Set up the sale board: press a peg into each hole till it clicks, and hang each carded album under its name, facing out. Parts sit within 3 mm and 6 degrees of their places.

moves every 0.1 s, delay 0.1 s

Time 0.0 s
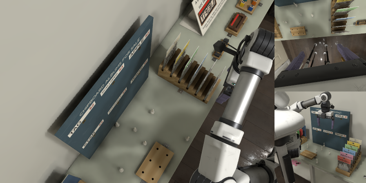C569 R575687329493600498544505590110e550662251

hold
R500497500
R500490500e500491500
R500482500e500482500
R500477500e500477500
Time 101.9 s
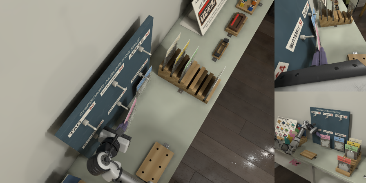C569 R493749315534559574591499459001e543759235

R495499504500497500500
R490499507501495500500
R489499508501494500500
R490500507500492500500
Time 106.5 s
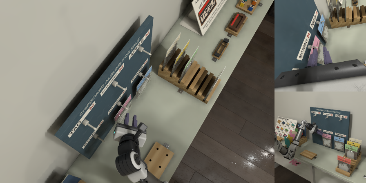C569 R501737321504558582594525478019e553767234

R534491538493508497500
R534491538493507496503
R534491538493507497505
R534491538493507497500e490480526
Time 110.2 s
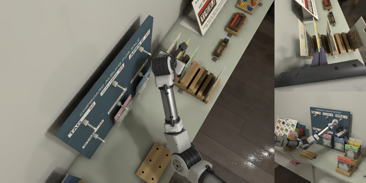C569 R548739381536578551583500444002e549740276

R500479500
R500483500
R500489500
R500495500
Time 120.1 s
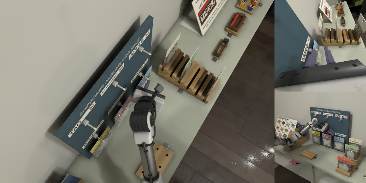C569 R525728353524555580593509465029e530745233

R528498542502504495500
R525499541502506496500
R516505539502509497500
R507510535501512498500
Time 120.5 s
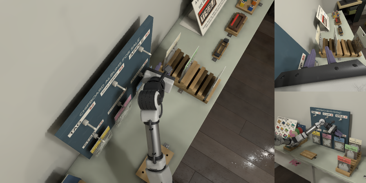C569 R535728371535551578590504456033e532741248

R499512527501512499500
R496511519501510499500
R497506509500506500500e499489511
hold
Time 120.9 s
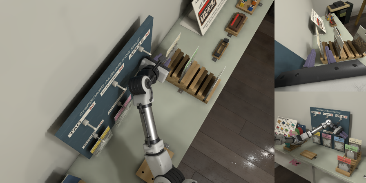C569 R535732380548550572582503443033e532735257

hold
R500500500
R500501501
R503503505
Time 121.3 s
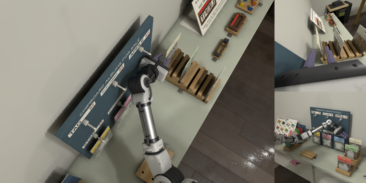C569 R535732380547550572582503443033e532735257

R506505509501500500503
R508507512
R508508512
R508507512500500499500
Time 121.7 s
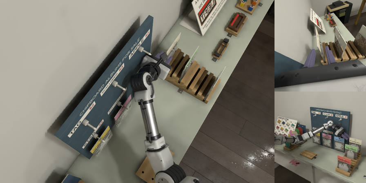C569 R538735385548550572582504443035e534736260

R506506510500500499495
R504503506
hold
R500500500500499500504
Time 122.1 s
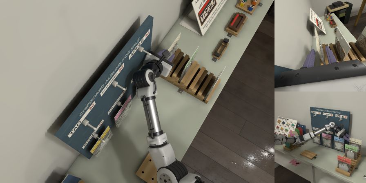C569 R540737388548549572582503443036e535736262

R499500499500500500490
R499500500500500500471
R500500500
hold
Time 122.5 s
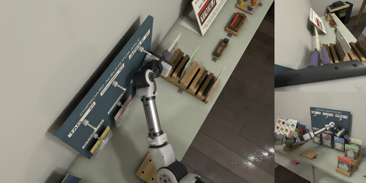C569 R539736388548549573583503444004e535736262

R500499500
R500494500
R500488500
R500482500
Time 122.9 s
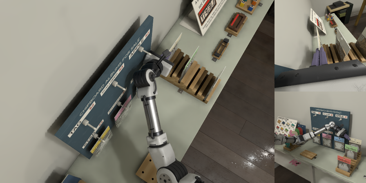C569 R540734388548550573583503444001e535735262

R500479500
R500481500e495489501
R501485500e495490500
R500492500
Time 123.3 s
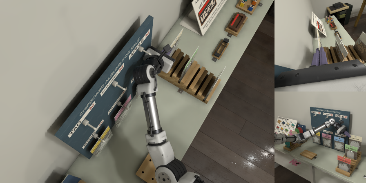C569 R540726388548550573583503444001e533730263

hold
hold
hold
R505493495500497499500
R508487488499494498500
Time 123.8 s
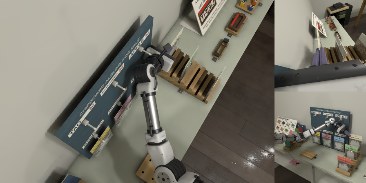C569 R540726388548550573583503444001e533730263

R504486478499492498500
R496487469499492498500
R485491461499495498500
R477493457500497499500e492510467
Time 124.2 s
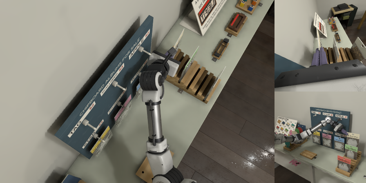C569 R540719377540550577589500454001e530736252

R475491455e491507467
R476487455500499500500e492504470
R477485455e493501472
R477483455
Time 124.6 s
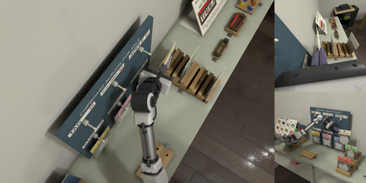C569 R529715357538549579590500457001e527738238

R477483455500500500500
R477483455
R477483455
R477482455500500500500e494493474
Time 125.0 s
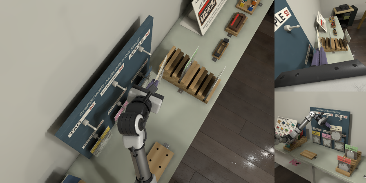C569 R521709340537549579591500458001e525738229

R477482455e494492474
R477483456500500500500e495492476
R476484458
R474484464500499500500
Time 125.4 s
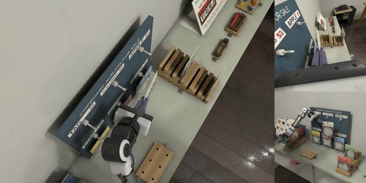C569 R510700318537549579591500458001e523734216

R472489482
R471494500
R475498511
R480500512
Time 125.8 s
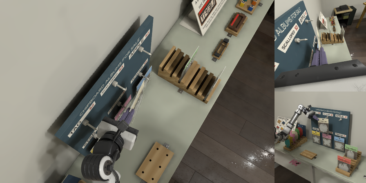C569 R499696312536549579591500459001e521730215

R489500507
hold
hold
hold
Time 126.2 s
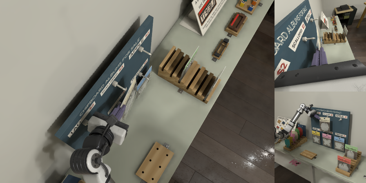C569 R494696315536549579591499459001e519726218

R495499505499498500500
R491498508499496500500
R490499509500493500500
R491500507500492500500
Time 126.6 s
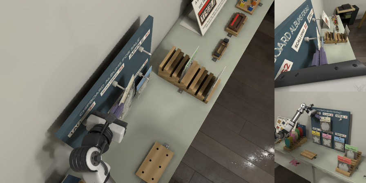C569 R492696317534550580592499461001e519725219

R493501505500493500500
R494502504500495500500
R497502503500497500500
hold
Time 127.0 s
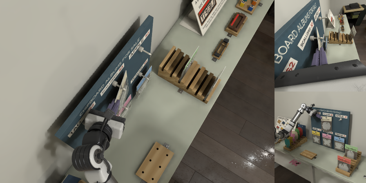C569 R488696319525550583596499471001e519726219

hold
hold
R500500500500500500514
R500500500500500500513
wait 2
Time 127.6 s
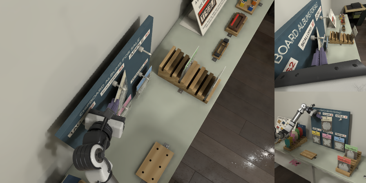C569 R488696319524550583596499472001e519726219

hold
hold
R499500500501500501500
R498500500501498503500e500500495
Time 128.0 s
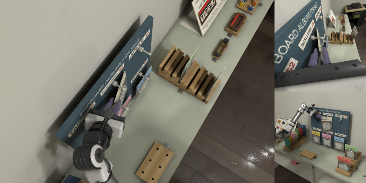C569 R488696319525550583596499472014e519726219

R497500500502497504500
R497499500502497504500
R496499500502497504500
R496499500502496505500
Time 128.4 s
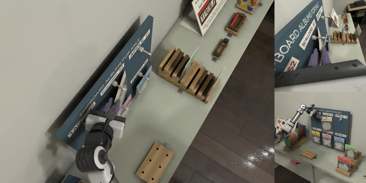C569 R487696320519549585597505475014e520727217

R496499500502496505500
R496500501502497505500
R496500501503497505500
R497500500503496505500
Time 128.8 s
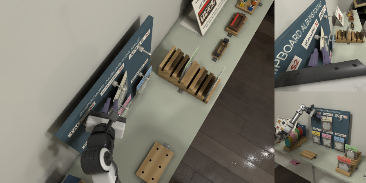C569 R485696320511548587597513481014e520729216

R496499500502496505500
R496499500502497505500
R497499500502497504500
R497499500502497504500
